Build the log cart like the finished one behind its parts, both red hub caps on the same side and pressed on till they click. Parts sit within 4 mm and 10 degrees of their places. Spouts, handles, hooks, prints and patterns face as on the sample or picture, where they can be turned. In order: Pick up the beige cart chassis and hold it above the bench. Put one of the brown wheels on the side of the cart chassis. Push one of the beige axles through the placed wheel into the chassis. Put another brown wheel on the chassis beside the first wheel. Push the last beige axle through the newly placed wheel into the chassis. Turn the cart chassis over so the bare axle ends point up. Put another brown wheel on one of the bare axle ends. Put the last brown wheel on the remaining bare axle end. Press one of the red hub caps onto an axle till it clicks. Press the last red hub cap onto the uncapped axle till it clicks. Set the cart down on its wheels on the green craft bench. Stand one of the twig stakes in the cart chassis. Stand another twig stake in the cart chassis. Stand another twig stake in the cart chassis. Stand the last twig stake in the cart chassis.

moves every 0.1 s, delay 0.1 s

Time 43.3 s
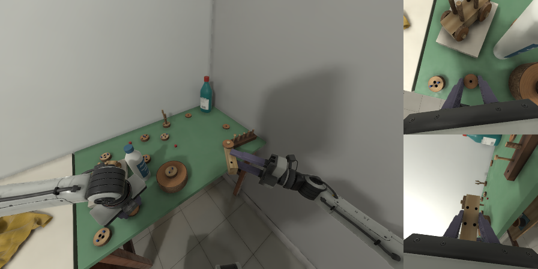C544 R531606327411500546500600500043e622593229 L441636290480597514557500582043e384560258 E494543

L513476504500507500500
L520471506500511500500
L526468508500515500500
L531468510500517500500
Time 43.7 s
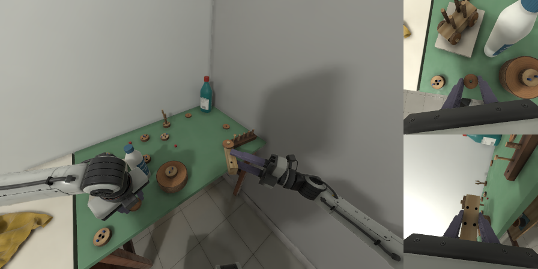C544 R531606327411500546500600500043e622593229 L447625292482597516565500576043e386557263 E494543

L535470511500517500500
L538472511500517500500
L539474512500518500500
L540476512500518500500e528476524
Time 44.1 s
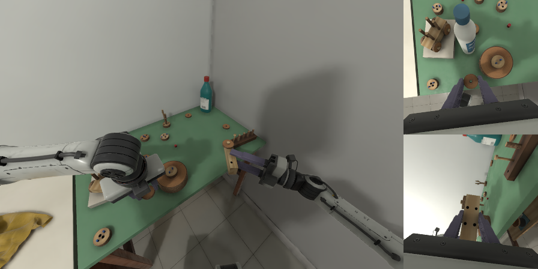C544 R531606327411500546500600500043e622593229 L462612296486597520583500556043e397551275 E494543

L542478512500518499500e531469522
L543479513500518499500
L543480513500518499500
L543482513501518499500
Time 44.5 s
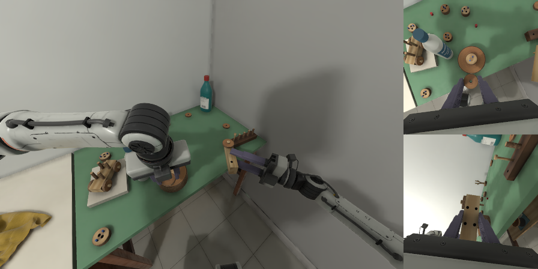C544 R531605327411500546500600500043e623592229 L480600302492597523595500531043e410540284 E494543

L544484513501517500500
L545485513500517500500
L545488513500518499500
L545490513501518499500
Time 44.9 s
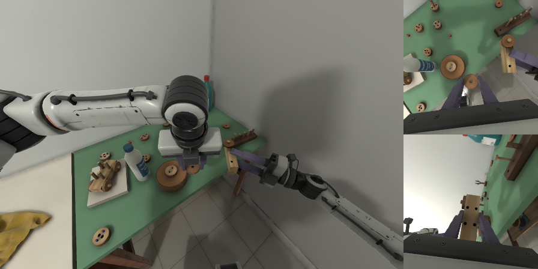C544 R531605327411500546500600500043e623592229 L500593308498597524600501504043e426536290 E494543

L545492513501518499500
L545495513501518499500
L541498512501516499500
L533502509501513499500
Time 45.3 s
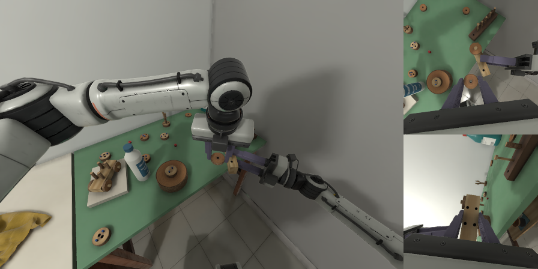C544 R531605327411500546501600500043e623592229 L520589313505597523597500477043e442534292 E494543

L523504506500509499500
L512505504500505499500
L505504502
hold
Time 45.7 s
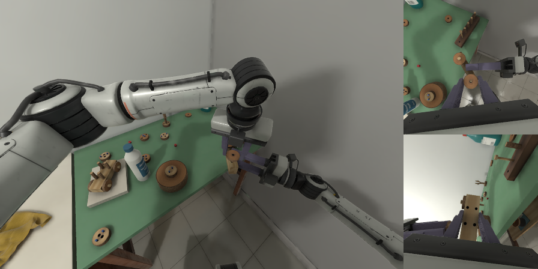C544 R531605327411500546500600500043e623592229 L531591316509597522593500462043e451535292 E494543

hold
hold
L500503500
L500506500
L499510500
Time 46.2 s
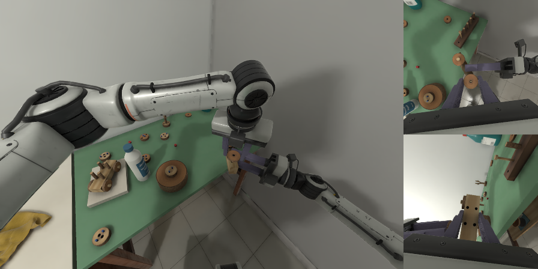C544 R531605327411500546500600500043e623592229 L531592316510597523593499462043e451536292 E494543

L499513500
L499513501
L500510501
L500507500
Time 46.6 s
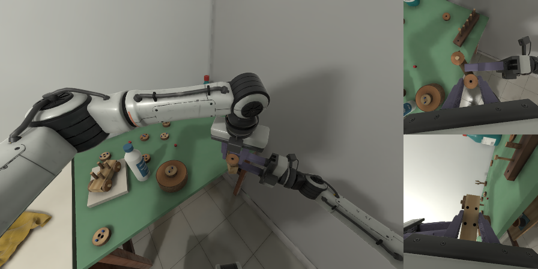C544 R531605327411500546500600500043e623592229 L531597317510597523593499463043e450538292 E494543

L500504499
L500502499
hold
hold
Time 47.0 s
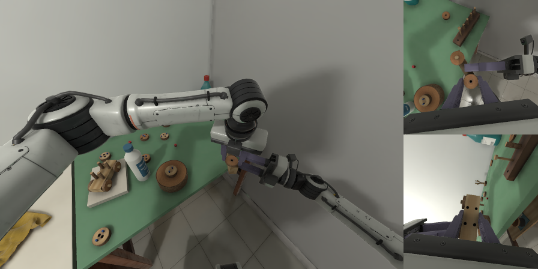C544 R532606327411501546501600500043e623592229 L531599317510597523593500463043e450539292 E494543

L500501500500500500515
L500499500
L500496500
L500492501
L502485505501501500500
L504481512502502499500
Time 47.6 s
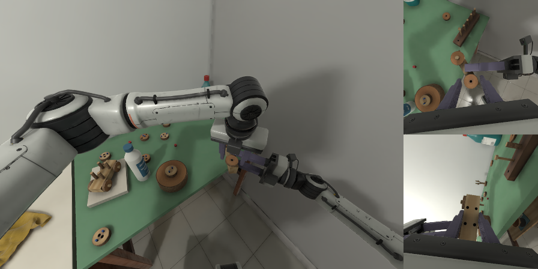C544 R531605327411500546500600500043e623592229 L531597317510597523593500463058e450539292 E494543

L507484525505503497500
L510490537508504496487
L514497546509505495500
L516504551510505494473
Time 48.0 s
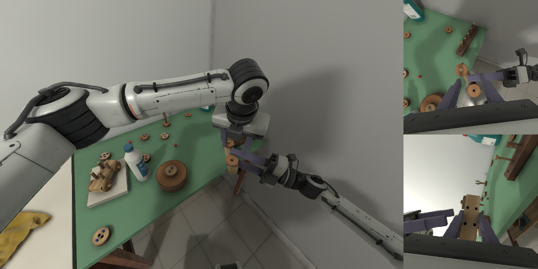C544 R532605327411500546500600500043e623592229 L534590327514595529591499458058e451536292 E494543

L516510553512505494500
L516512553512506494472
L516515552512506494500
L515519549512506494500e513516498
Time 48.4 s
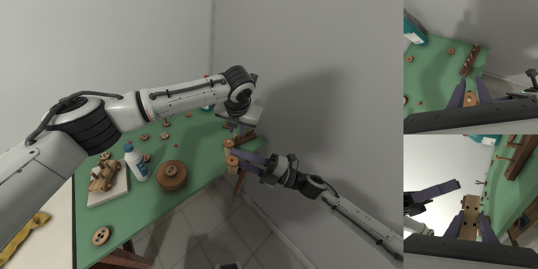C544 R531605327411500546501600500043e623592229 L541594350525587542587499451030e456541292 E494543

L513520541510505494500e511514497
L510518532508504495500e510516496
L507514520506502497500
L504510509503501498500
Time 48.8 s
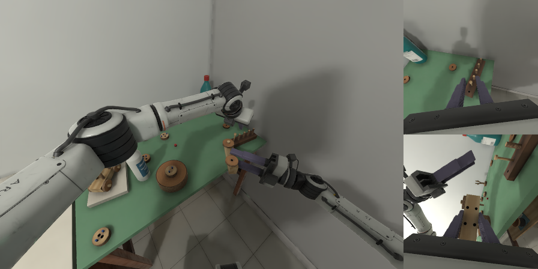C544 R531605327411500546501600500043e623592229 L546602368535579551583500444030e462547290 E494543

L501505503
hold
L500500500501500500500
hold
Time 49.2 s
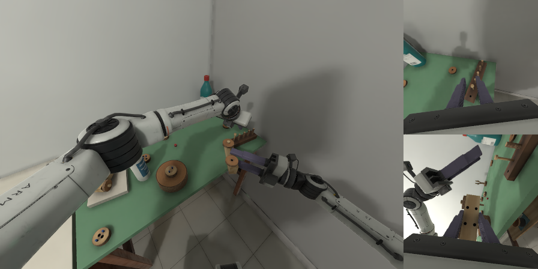C544 R532605327411500546501600500043e623592229 L547605371536577553582500443030e463550290 E494543

L500500500
hold
L500503500
L501508500
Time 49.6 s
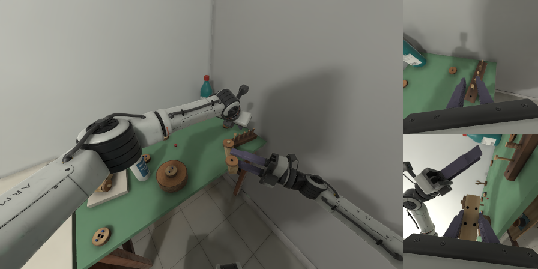C544 R531605327411500546500600500043e623592229 L547605371536576553582500443030e463550290 E494543

L501514500
L500518500
L500519500
L500517499
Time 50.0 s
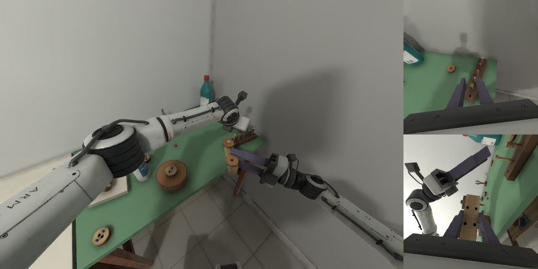C544 R531605327411500546500600500043e623592229 L547611371536577553582500443030e464553289 E494543

L501512499
L500506500
hold
hold
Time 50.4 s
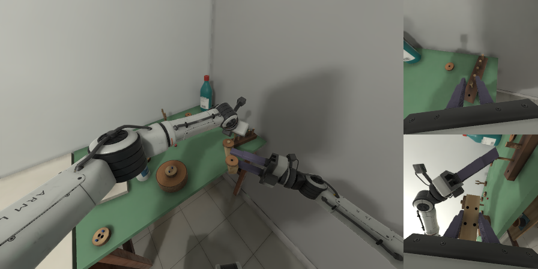C544 R531605327411500546500600500043e623592229 L547616371536576553582500443030e464556288 E494543

L500500500
hold
L500500500500500500470
hold
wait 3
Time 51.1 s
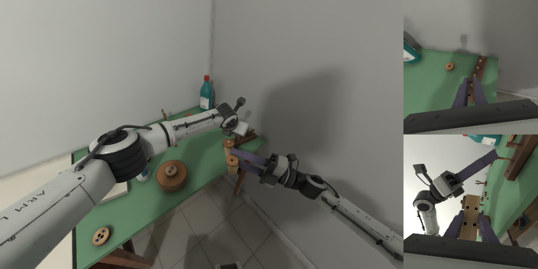C544 R531605327411500546500600500043e623592229 L547616371536576553582500443011e464556288 E494543

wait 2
L500497500
L500493500
L500487500
L500481500
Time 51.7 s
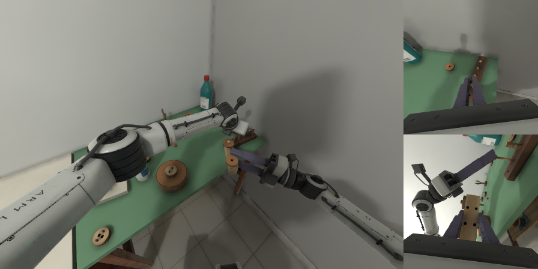C544 R531605327411500546500600500043e623592229 L547614371536576553582500443010e464555289 E494543

L500474499
L499469497499501500500
L498463494500502500500
L497460489500502500500e484476505
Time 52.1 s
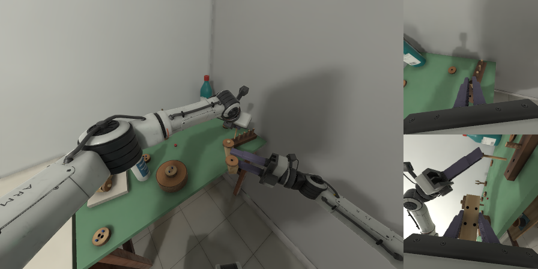C544 R531605327411500546500600500043e623592229 L547603370537577553582500443010e462550290 E494543

L496458483500503500500e481475505
L494458477500503500500
L491462470499503500500
L490467465499504500500
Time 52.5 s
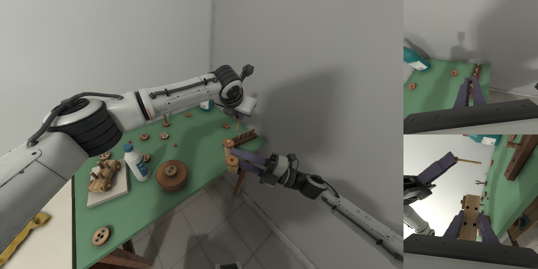C544 R531605327411500546500600500043e623592229 L545585363539576552580500440010e453540292 E494543

L489473461499504500500
L487478457499503500500
L487484454500503500500
L487490453500504501500
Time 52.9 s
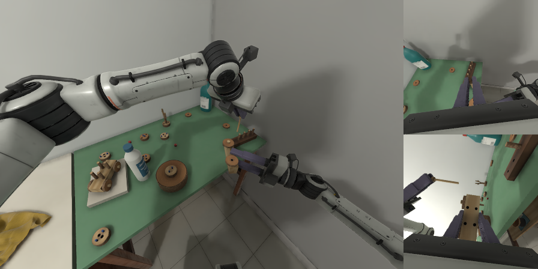C544 R531605327411500546500600500043e623592229 L540572346542576550577500436010e441533292 E494543

L486496453499504501500
L487503455499504500500
L489509462499503500500
L492512471499502500500
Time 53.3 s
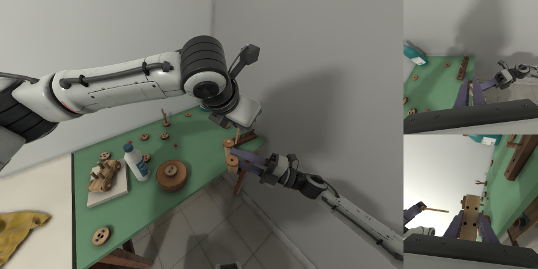C544 R531605327411500546500600500043e623592229 L534570326544576548573501431010e430532291 E494543

L496512483
L498509492
hold
L500501499
